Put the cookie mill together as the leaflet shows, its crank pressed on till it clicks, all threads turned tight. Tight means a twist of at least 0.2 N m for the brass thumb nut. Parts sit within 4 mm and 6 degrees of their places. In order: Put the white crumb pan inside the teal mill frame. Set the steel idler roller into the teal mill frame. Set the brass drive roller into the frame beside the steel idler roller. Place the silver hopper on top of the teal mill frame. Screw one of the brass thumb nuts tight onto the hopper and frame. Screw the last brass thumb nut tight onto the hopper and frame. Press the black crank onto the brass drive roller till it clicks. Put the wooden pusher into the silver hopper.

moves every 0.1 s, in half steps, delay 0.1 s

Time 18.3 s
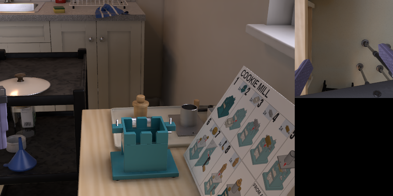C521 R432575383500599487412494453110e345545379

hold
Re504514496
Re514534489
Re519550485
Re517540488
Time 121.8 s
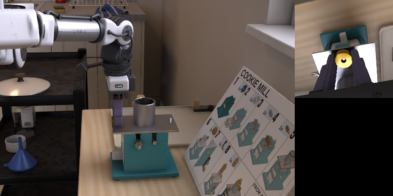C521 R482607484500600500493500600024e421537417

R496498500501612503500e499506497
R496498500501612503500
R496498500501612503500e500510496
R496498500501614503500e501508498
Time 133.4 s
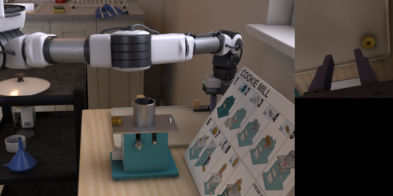C521 R558624534498600500599502514035e492558473

R546532494499506497500
R530522493
R519514494
hold
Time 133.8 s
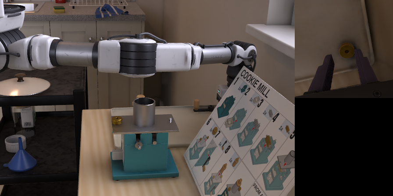C521 R568631534499600500600501510035e495564481

hold
hold
R502506501e499496502
R502514501
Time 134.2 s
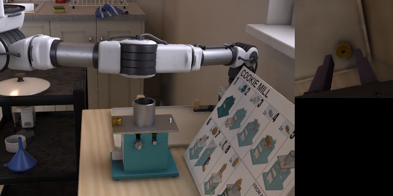C521 R569632533499600500600501510035e495564482

R501522503501502498500
R501526503
R499522502
R501512503
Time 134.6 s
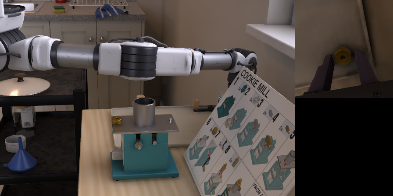C521 R569636534500600500600500509035e495566482

R500506500
R500502500
hold
R500500500500500500465
hold
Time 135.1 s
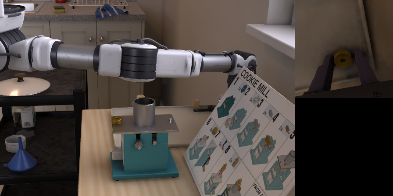C521 R569638534500600500600500509035e495567482

hold
hold
hold
hold
hold
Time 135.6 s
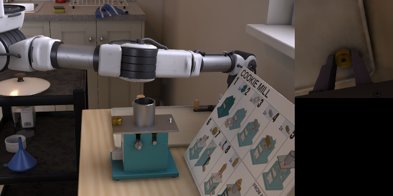C521 R569638534500600500600500509025e495567482

hold
R499494502498500499500
R494486504498496499500
R480472508498482499500
R465458511500468500500
R447446516500462500500e489462463
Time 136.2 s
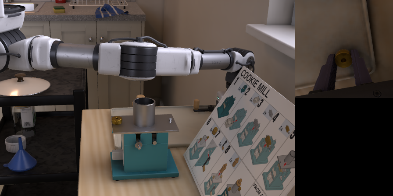C521 R567635535501600499599499515025e495565481

R431442517499462502500e485454459
R422438508499462502500e480452452
R423434497501460503500
R425432484501460503500
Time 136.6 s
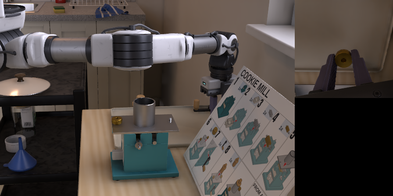C521 R553623537502600499591499542025e491556471

R426434474499460502500
R429436462499460502500e461460440
R435438451499462502500e456462437
R439442443501462503500e452470435
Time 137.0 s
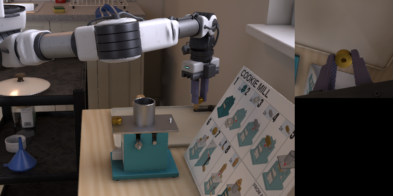C521 R538609532502600499574499567025e484547459

R443446435501460503500
R448454425499460502500
R452462418499460502500
R457472411499460502500e434498435
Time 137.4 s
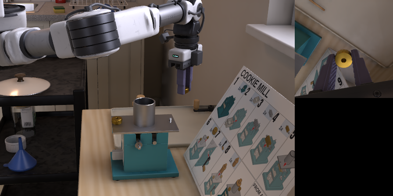C521 R525597518501600499552500586025e472543444

R464480408499460502500e430500438
R472490410500462500500
R477498417500462500500
R485502436499460502500
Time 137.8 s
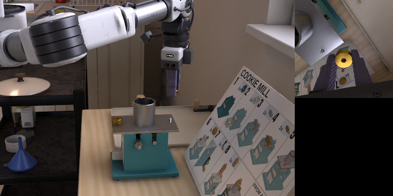C521 R517593499501600499524500597025e458544431

R492504458497456501500
R497502479498432499500e491516491
R499502493500404500500e500520496
R500500500497392501500
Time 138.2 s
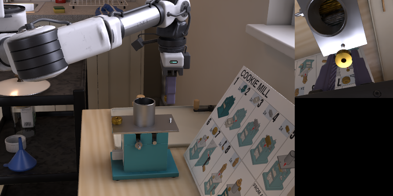C521 R515593489501600499486501599025e451548425

R501500503498390499500e507526499
R500500500500388500500e499492502
R500500500500388500500e496486500
R500498500498390499500
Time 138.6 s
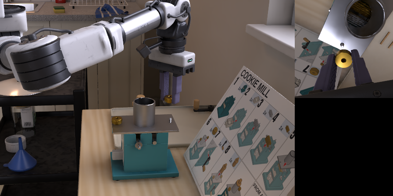C521 R515594489501600499418501557025e452551425

R500500500498388499500e500500500
R500500500497388501500e497486501
R498500499498390499500e500502500
R500500500500388500500e504516500
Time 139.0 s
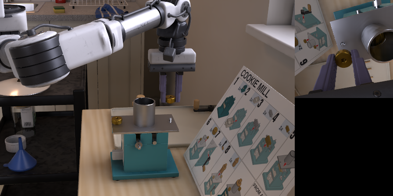C521 R515593489501600499402500478025e452550425

R500500500500388500500e499492502
R500500500500388500500e497488501
R500498500498396499500
R500500500500436500500
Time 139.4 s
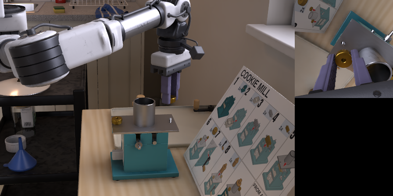C521 R515593489501600499450500413025e452550425

R500500500500476500500
hold
hold
R500510500e498500499
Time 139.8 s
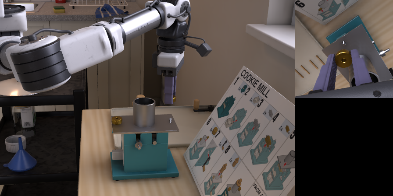C521 R515593489501600499478499403025e453552425

R501522498e498504499
R503534499499500502500e501512498
R503540499e500520496
R501538498e501518498
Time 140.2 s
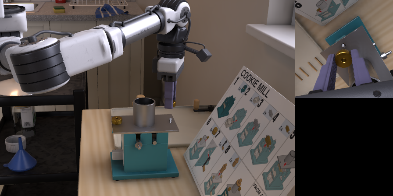C521 R515598489500600499477499403025e453554425

R501530498
R500520500
R500514500
R500510500
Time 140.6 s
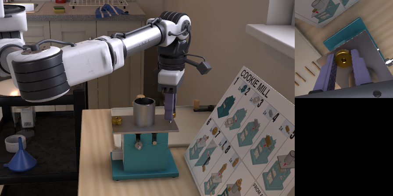C521 R516604489500600499477499403025e453557424

R500506500
hold
hold
R498504499
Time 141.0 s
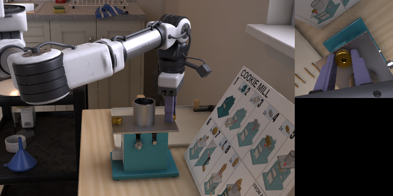C521 R516606489500600499477499403024e453558424

R498508499500506500500
R498510499500544500500
R498510499500584500500e495490497
R499510497500604500500e497484501
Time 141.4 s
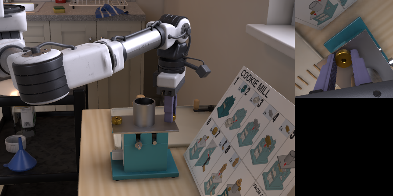C521 R516606489500600499465499406024e453558424

R499510497500608500500e497486501
R499510497500610500500e495492497
R499510497500610500500e497486501
R499510497500610500500e496484500
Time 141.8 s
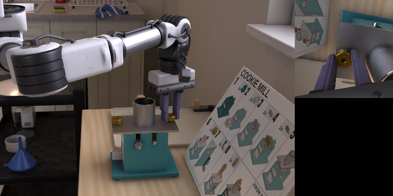C521 R516606489500600499409500458024e452555425

R497510496502608501500e494488499
R497510496502608501500e494488499
R497510496500610500500e494484499
R496510498499610502500e497484501
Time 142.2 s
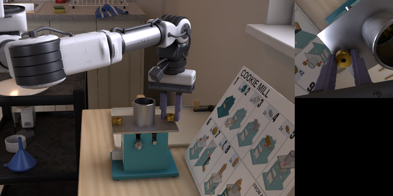C521 R516606489501600499407501536024e451551425

R496510498499608502500e496484500
R496510498501608503500e496482503
R496510498502610501500e493480501
R496508498500610500500e495480502
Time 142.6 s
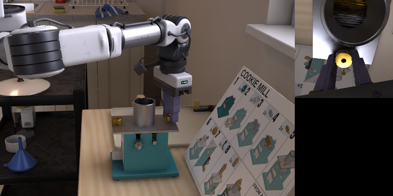C521 R516606489500600499461501592024e451546425

R496508498501608503500e496482503
R496508498501608503500e496478504
R496508498502610501500e495474506
R496508498502610501500e495474506
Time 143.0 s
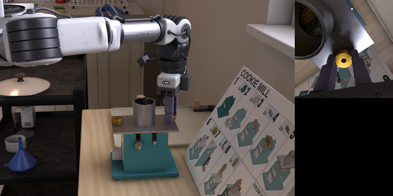C521 R516606489500600499539501592024e450541426

R496508500502608501500e496486503
R496508500502608501500e503510499
R497508501502610501500
R497508501502610501500
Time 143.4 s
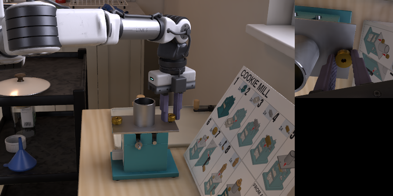C521 R516606489500600499593500536024e450538427

R498508499502602501510
R498508499502564501500e497484505
R498508499500524500500e498490504
hold
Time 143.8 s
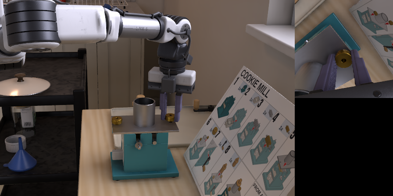C521 R516606489500600499595500470024e449535428

hold
hold
R499500502500492500500
R500500500500454500500
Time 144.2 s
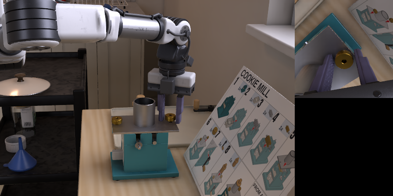C521 R515607489500600499595500468034e449535428

R500500500500412500500e504524493
R500500500500392500500
R500500500500388500500e504528493
R500500500500388500500
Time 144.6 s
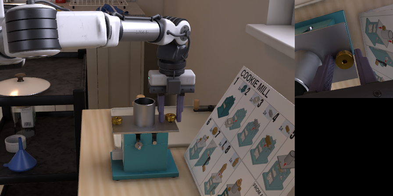C521 R515607489500600499598500522034e450539427

R500500500500388500500e504526496
R500500500499388502500
R500500500499388502500e504522496
R500500500500388500500
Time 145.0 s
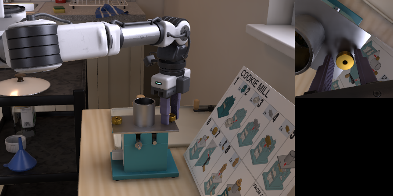C521 R515607489500600499549501587034e451545425

R500500500500388500500e504522497
R500500500500388500500
R500500500500386500500e504516500
R500500500500386500500
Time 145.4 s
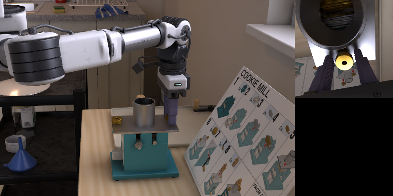C521 R515607489500600499469501595034e451551425

R500500500500388500500e504516500
R500500500500388500500
R500500500500388500500e503516499
R500500500498388499500
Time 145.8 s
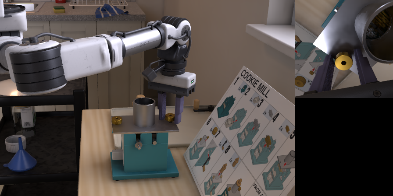C521 R515607489500600499408500540034e452555424

R500500500498388499500e501514498
R499500502500388500500
R500498500500388500500e504512502
R502500501500388500500
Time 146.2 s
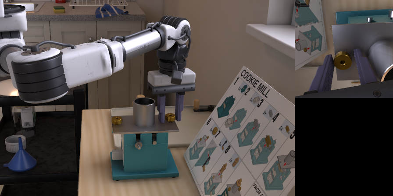C521 R515607489500600499409499459034e452558424

R500500500500388500500e504512502
R500500500500388500500
R500500500500388500500e502506501
R500500500500386500500
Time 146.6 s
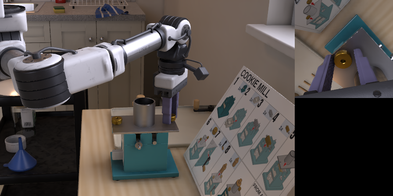C521 R515607489500600499470499405034e453561424

R500500500500394500500e502508501
R500500500500434500500
hold
hold
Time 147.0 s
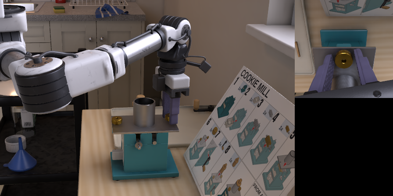C521 R516607489500600499538499408034e453563425

R500500500500500500500
hold
hold
R500500500500500500492
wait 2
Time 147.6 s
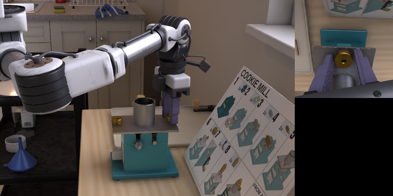C521 R516607489500600499540499408034e453563425

hold
R500500500500500500492
hold
R500500500500508500500
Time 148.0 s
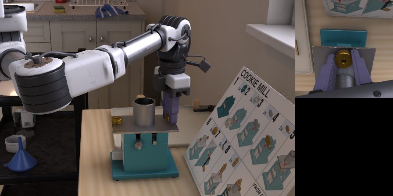C521 R516607489500600499540499408025e453563425

R500500500500548500500
R500500500500588500492e498490499
R500500500500608500500
R500500500500612500500e496486498
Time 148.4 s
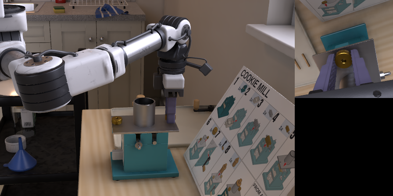C521 R516607489500600499497499400025e453562425

R500500500500612500500
R499500497500612500500e495488497
R499500497500612500500
R499500497500614500500e497482501
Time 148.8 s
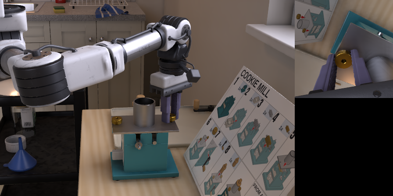C521 R516607489500600499424500435024e453559424

R499500497500614500500
R499500497500612500500e497482501
R499500497499612502500
R497500496499612502500e496478500
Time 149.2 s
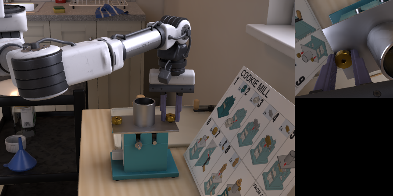C521 R516607489500600499401500513024e452556424

R496500498500612500500
R496500498499614502500e496480500
R496500498499614502500
R496500498499612502500e498476504
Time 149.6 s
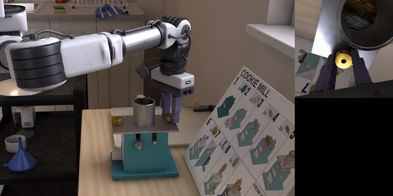C521 R516607489500600499444501583024e452552425

R496498498502612501500
R496498498502612501500e493476501
R496498498499612502500
R496498498500612500500e496472504
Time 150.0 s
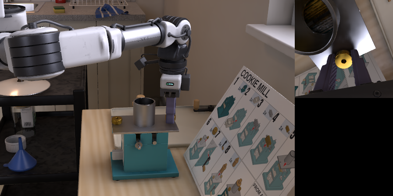C521 R516607489500600499524501597024e451548425

R496498498502612501500
R496498498502612501500e495472506
R496498500500612500500
R497498501500614500500e495468509
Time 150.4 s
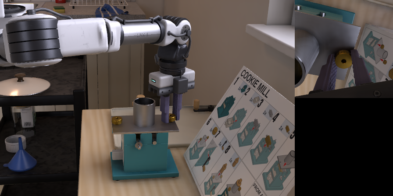C521 R516607489500600499588500548024e450542426

R497498501500614500500
R498498499500604500510e495468509
R498498499500566500500
R498498499500524500500
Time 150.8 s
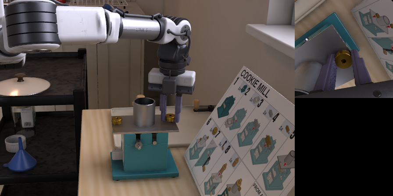C521 R516607489500600499596500472024e449536428

hold
hold
hold
hold
hold
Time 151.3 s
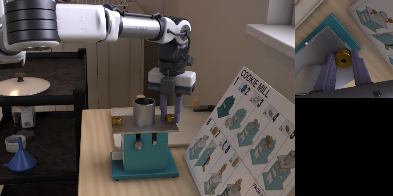C521 R516607489500600499595500468028e449535428

hold
hold
R500500500500492500500
R500500500500454500500
R500500500500412500500e504524493
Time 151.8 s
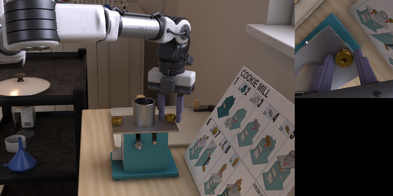C521 R516606489500600499595500470034e449535428

R500500500500392500500
R499500502500388500500e505528494
R500502500500388500500
R500500500500388500500e504526496
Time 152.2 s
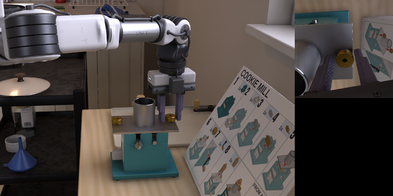C521 R515606489500600499591500541034e450541426

R500500500500388500500
R500500500498386499500e505522498
R500500500500386500500
R500500500499388502500e505520498
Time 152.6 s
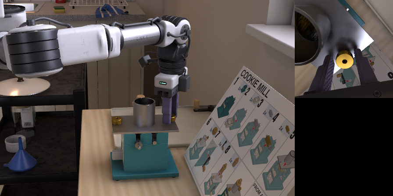C521 R515607489500600499530500595034e451547425

R500500500500388500500
R500500500500388500500e504516500
R500502500500388500500
R500500500498388499500e504516500
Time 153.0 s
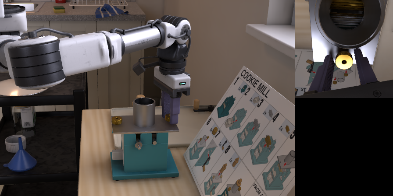C521 R515607489500600500449500586034e451552425

R500500500498388499500
R499500502500388500500e503516499
R500500500500388500500
R500500500500388500500e501516498
